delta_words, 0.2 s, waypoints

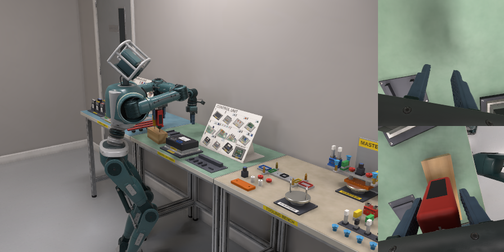R -204 706 2620, 1 100 0, -88 1 -48, 60. L 24 776 2750, 1 100 -1, 22 -1 -98, 35. Base. Camera 880, 0 28 96, 100 0 0

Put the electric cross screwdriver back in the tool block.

R up 4 tipaway 0 L right 0
